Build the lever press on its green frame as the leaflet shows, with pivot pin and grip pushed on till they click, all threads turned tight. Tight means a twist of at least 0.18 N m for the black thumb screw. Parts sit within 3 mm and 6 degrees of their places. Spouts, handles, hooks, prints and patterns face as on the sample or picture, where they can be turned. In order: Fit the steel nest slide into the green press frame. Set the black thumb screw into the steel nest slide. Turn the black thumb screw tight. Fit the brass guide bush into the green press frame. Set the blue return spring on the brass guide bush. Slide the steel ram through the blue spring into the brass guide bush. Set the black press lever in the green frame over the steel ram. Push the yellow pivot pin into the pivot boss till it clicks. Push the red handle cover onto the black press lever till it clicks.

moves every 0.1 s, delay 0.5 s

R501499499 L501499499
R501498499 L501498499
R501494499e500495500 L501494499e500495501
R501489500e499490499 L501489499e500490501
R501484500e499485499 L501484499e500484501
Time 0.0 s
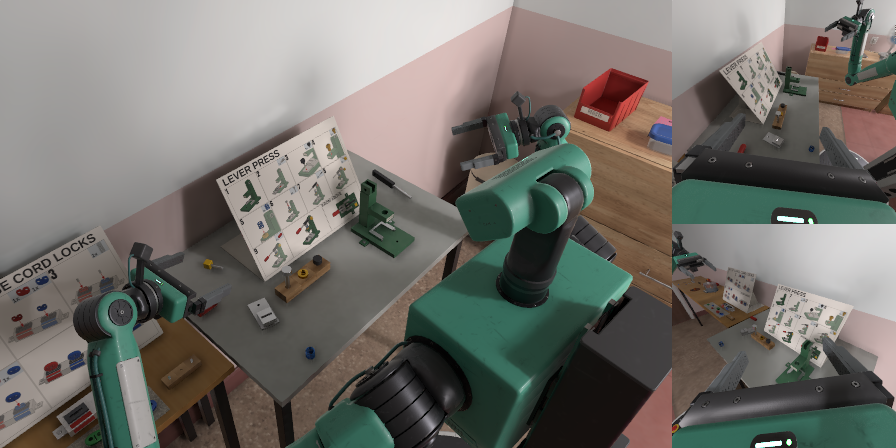C542 R573681519406534502496484599110e648750499 L438685423549539578582510444110e439721313

R501481499e500481500 L501480499e499481501
R501476499e501477503 L501475500e498477502
R501473499e501474505 L501472500e497476502
R501475500e500476503 L501475499e498478502
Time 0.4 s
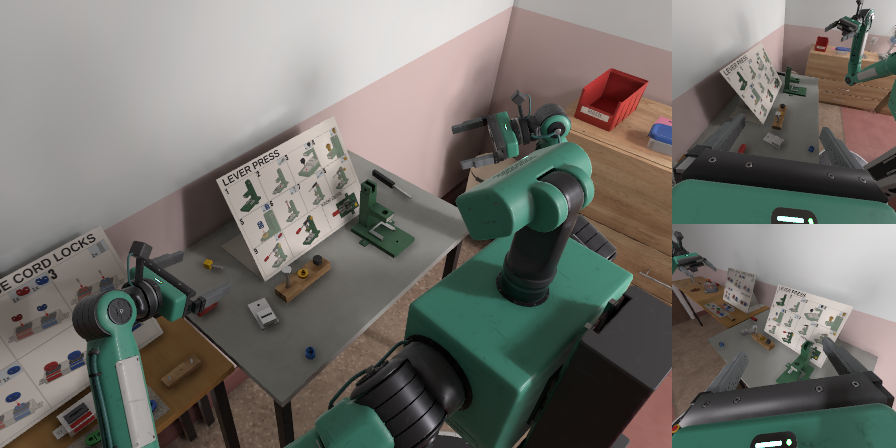C542 R573679519406534502496484599110e648748499 L438683423549539578582510444110e439719313

R501478500e499479500 L501478499e500479501
R501479499e499480499 L501479499e500479500
R501478499e500479500 L501478499e500479501
R502477499e500478500 L502477499e500479501
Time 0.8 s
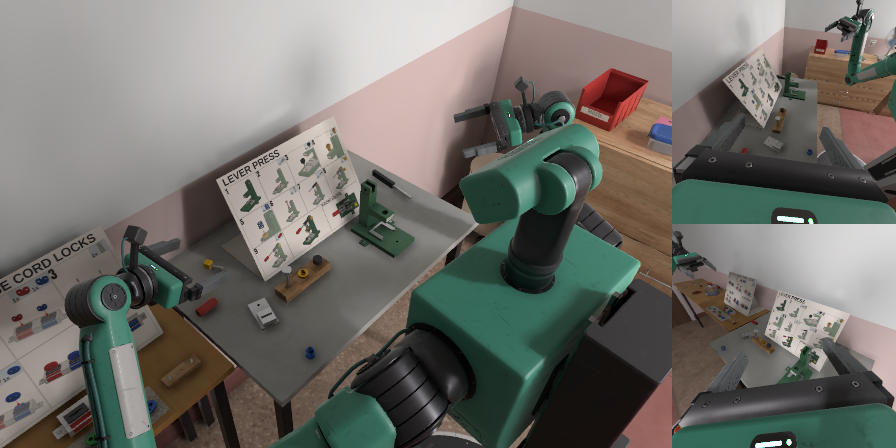C542 R573669518406534502496484599110e648739500 L438673423549539578582510444110e438709313

R502477499e500478500 L502477499e500478501
R501478499e499479499 L501478499e500479501
R501478499e499479499 L501478499e500478501
R501477499e500478500 L501478500e500478501
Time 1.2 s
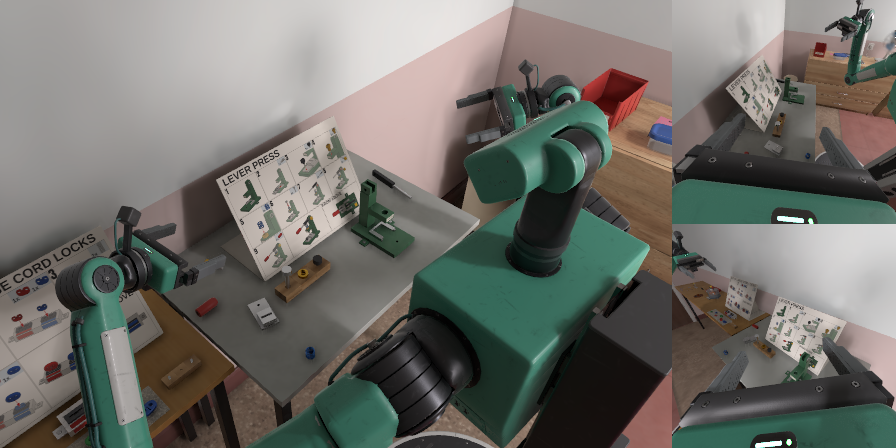C542 R572660519406534502496484599110e648730500 L438664423549539578582510444110e438700313

R501477499e500478501 L501477500e499478501
R501479500e500479500 L501478499e499479501
R501479500e500480500 L501479499e500480501
R501478499e499479500 L501478499e500480501
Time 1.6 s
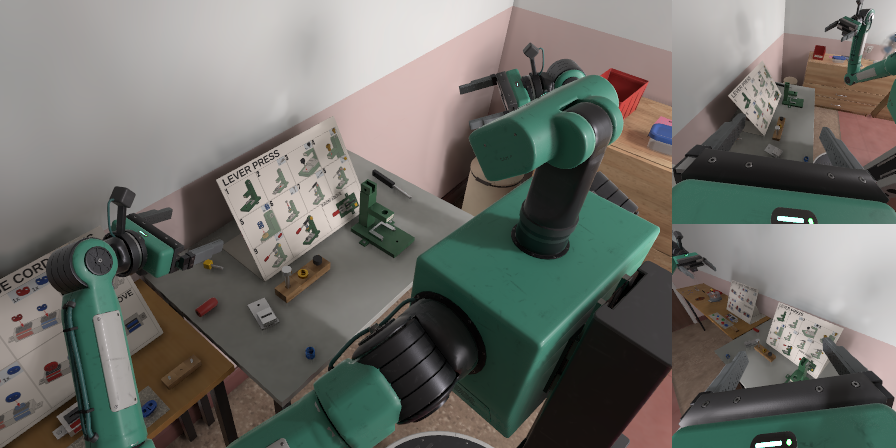C542 R573652519406534502496484599110e648723500 L438656422549539578582510444110e438693313

R501477499e499478500 L501477499e499478501
R501477499e500478500 L501477499e500478501
R501477499e500478500 L501477499e499478501
R501478499e500479500 L501478499e500479501
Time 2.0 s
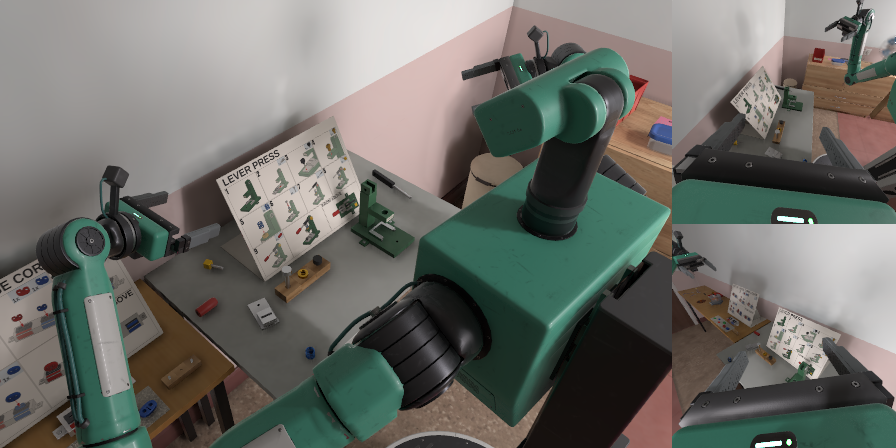C542 R573642519406534502496484599110e648711500 L438646423549539578582510444110e438682313

R502479499e499479500 L501478499e500479501
R502480499e499481498 L502480499e500480501
R501484499e499484495 L502484499e502482500
R501489499e499489495 L501489499e502488500
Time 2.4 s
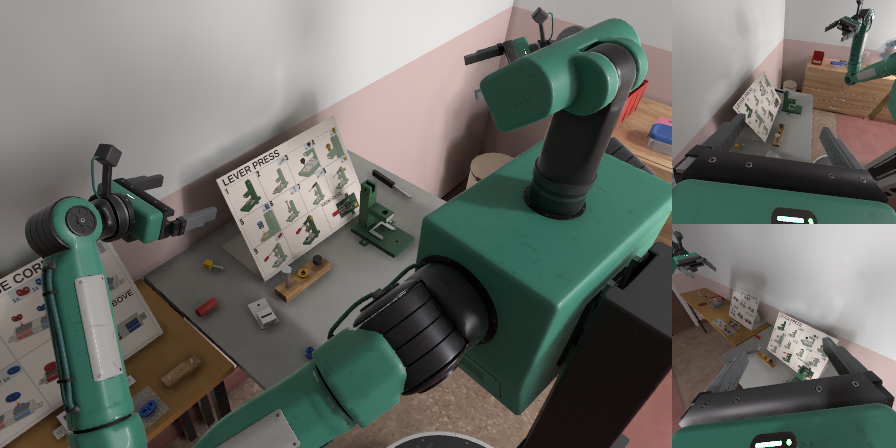C542 R572633519406534502496484599110e648702500 L438636423549539578582510444110e438673313

L501494499
hold
hold
R501498500
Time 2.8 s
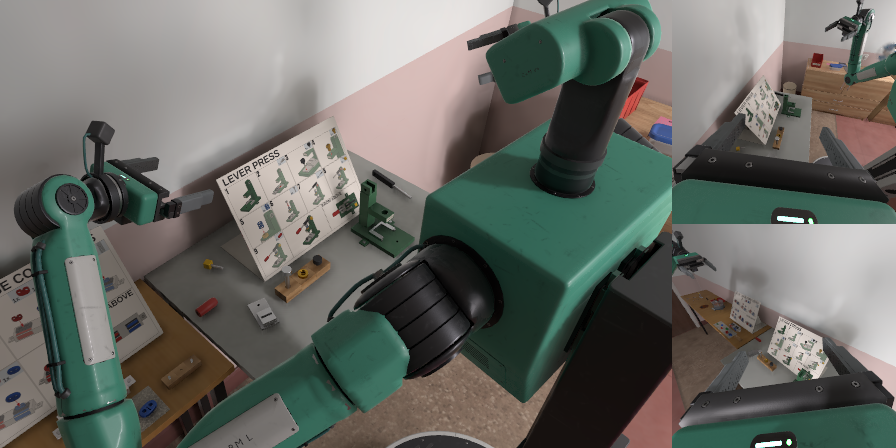C542 R573625519406534502496484599110e648694499 L438629423549539578582510444110e439664313

hold
hold
B502497506
B506492520
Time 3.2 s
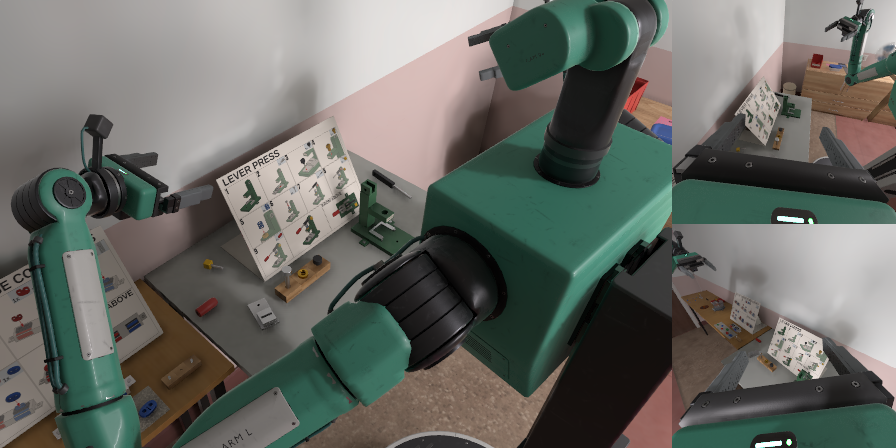C542 R573624518406534502496484599110e648693499 L438627423549539578582510444110e439663313

B512485537
B517480551
B520475562
B523473569
B524472572
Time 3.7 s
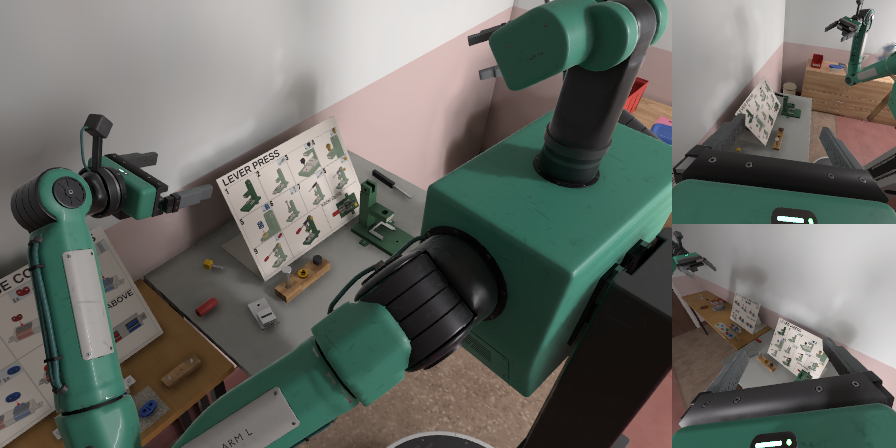C542 R572623519406534501496484599110e647693500 L438627422549539578582510444110e439663312

B523473570
B520475564
B517479553
B513485539
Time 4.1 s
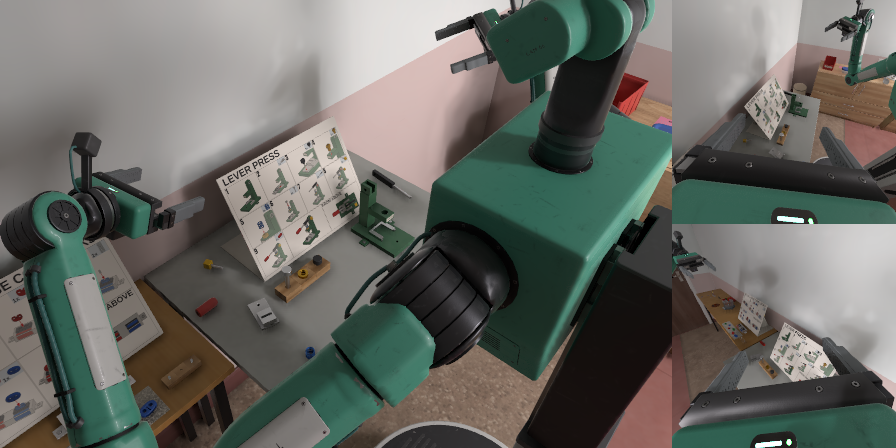C542 R554624526407534488482484597110e631693517 L435627412537539584589510456110e451663304

B507492523
hold
hold
hold
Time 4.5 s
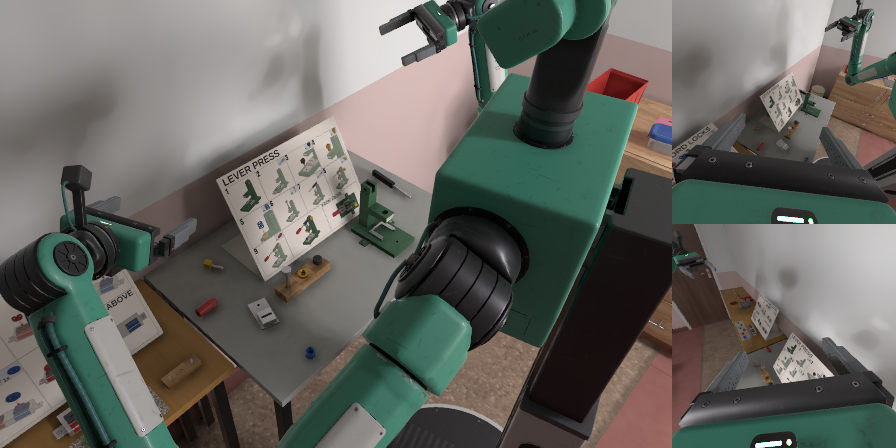C542 R524624533412534468461484591110e599693543 L433627396518539590597510477110e475663292

hold
hold
R505495498
R511488491
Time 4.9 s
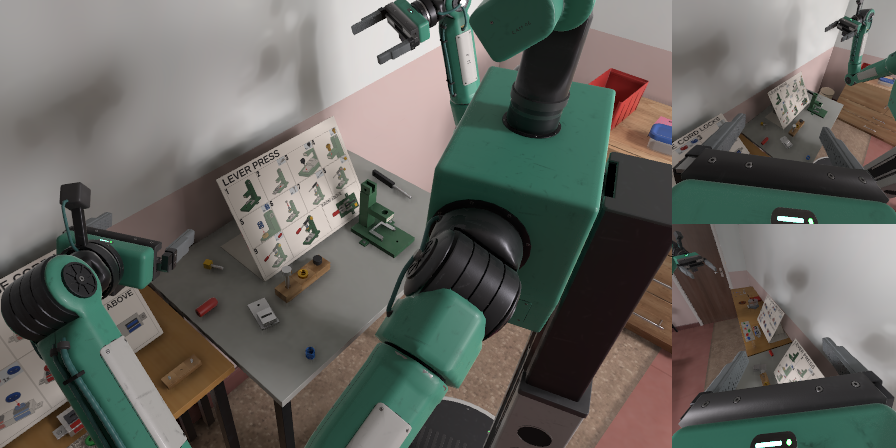C542 R516624534414534463456484588110e593693546 L433627391513539591598510482110e479663291

R522476481
R531466473
R537458469
R539456467
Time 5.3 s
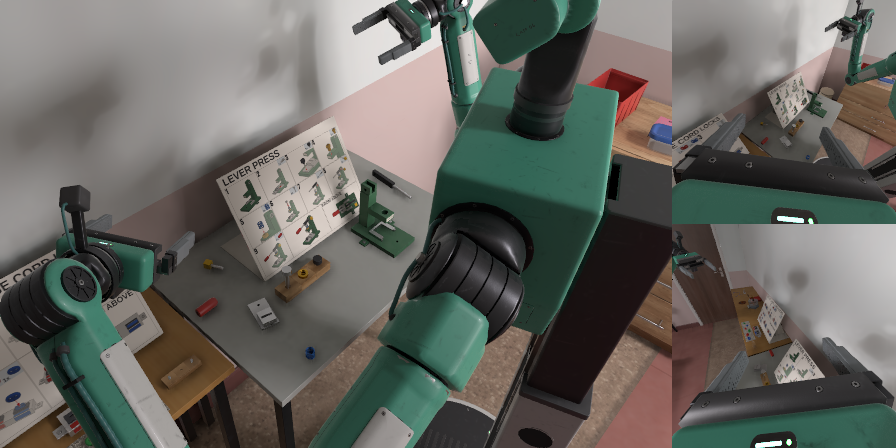C542 R516624533413534463456484588110e593692546 L433627391513539591598510482110e479663291

R538457467
R534461470
R525472478
R516483486
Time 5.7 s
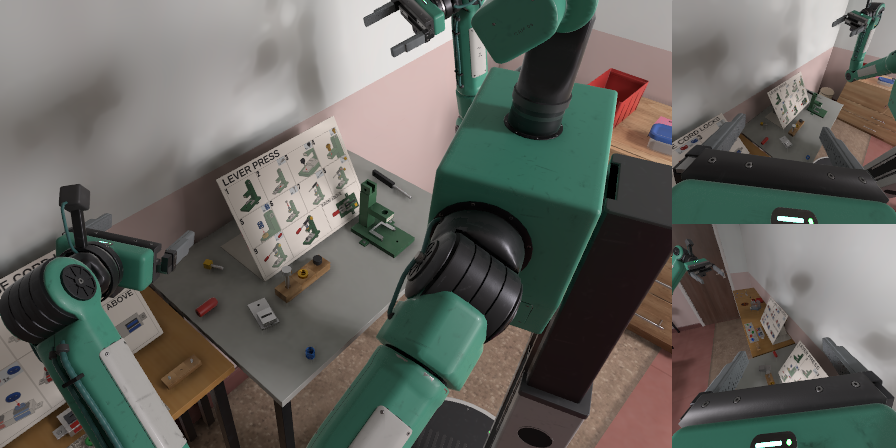C542 R524615526413534463456484589110e594686552 L433627391513539591598510482110e479663291

R508492494
R503497498
hold
hold
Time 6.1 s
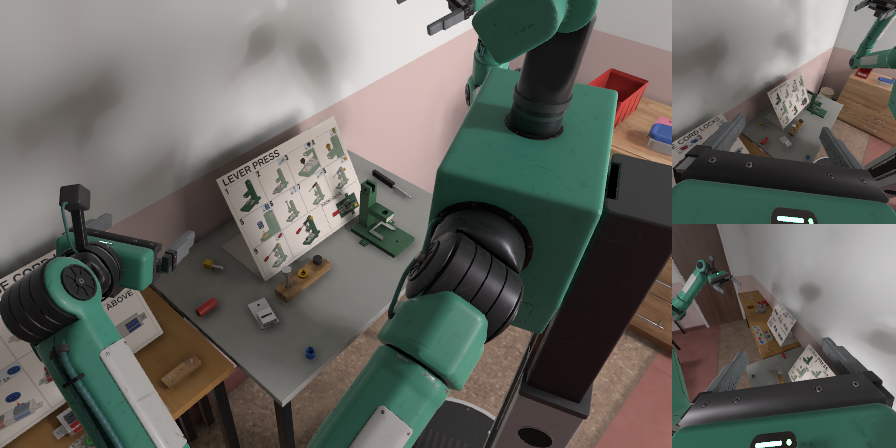C542 R540596512413534464457484589110e601661566 L433627391513539591598510482110e479663291

hold
hold
R502499499
R503498499
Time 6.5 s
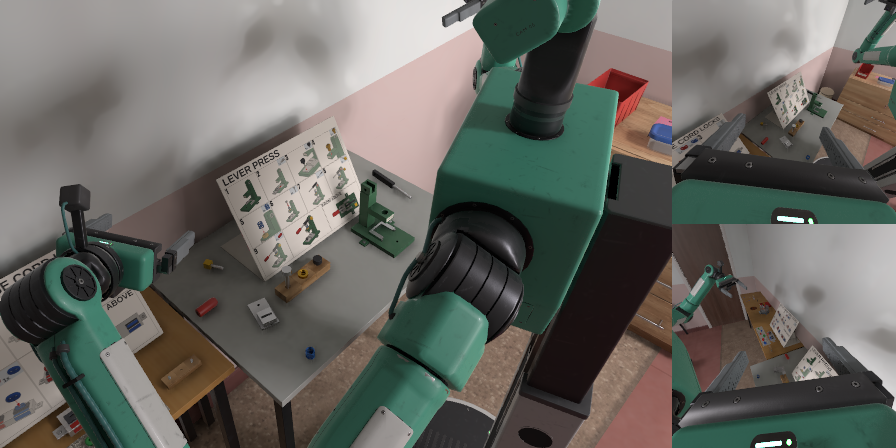C542 R542594510413534464457484589110e602659567 L433627391513539591598510482110e479663291

hold
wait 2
R501500499500499500500
R501499497498498500500
R501499492495497499500
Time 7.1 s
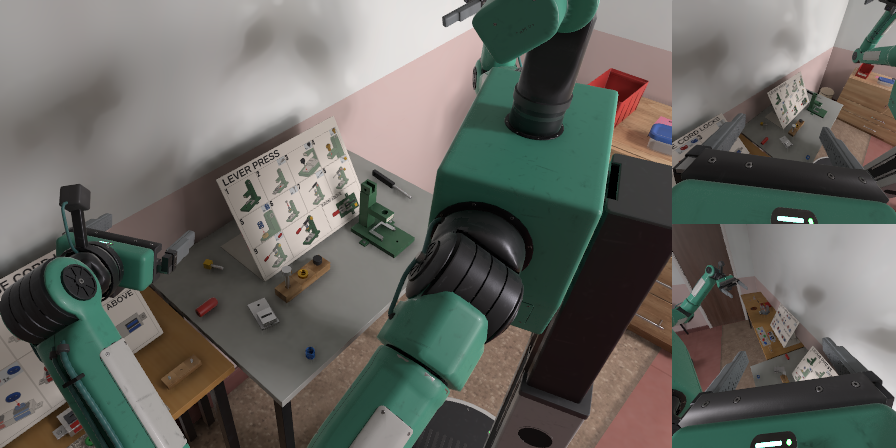C542 R543593510413534464456484589110e602658567 L433627391513539591598510482110e479663291

R500498486492495498500
R501497481489493496500
R502495477485490494500
R503493473481488492500
R504491469477486490500
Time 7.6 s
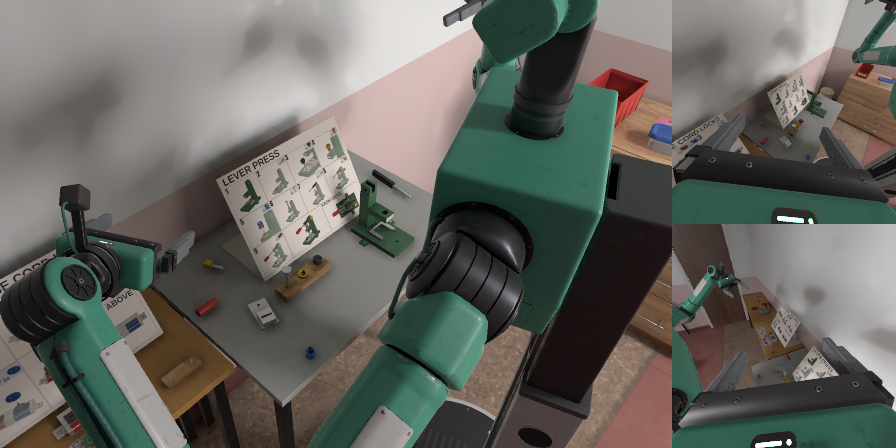C542 R543593509414534462455485588110e602659567 L433627391513539591598510482110e479663291

R507488467473485487500e499502499
R509484467469484484500e500503499
R510479469466482480500
R511474473463481476500
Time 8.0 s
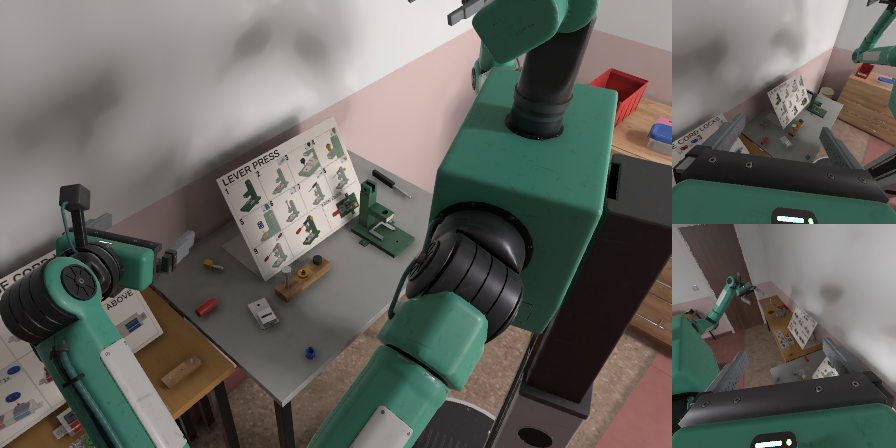C542 R543592500422531446444505583110e601658567 L433627391513539591598510482110e479663291

R509469480461480471500
R506465487459479466500
R499462496457478461500
R490461505455477457500
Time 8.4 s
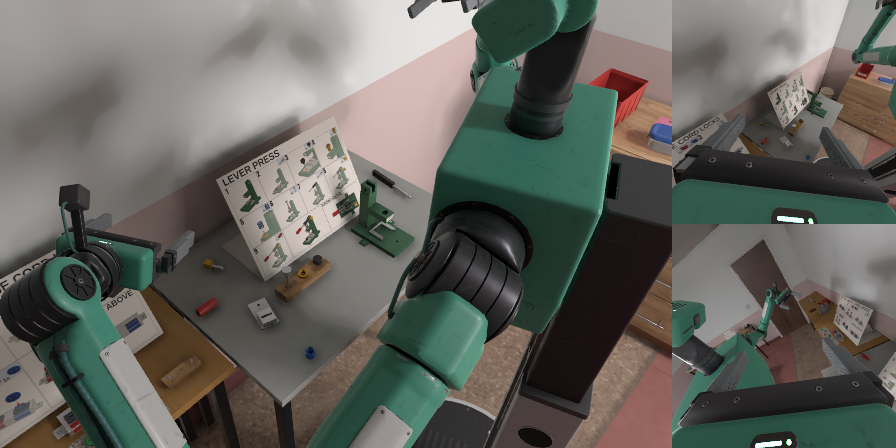C542 R545587487442517421435548558110e601659567 L433627391513539591598510482110e479663291

R479464515454477453500
R466470524453476449500
R451480531452476446500
R438494535451476443500
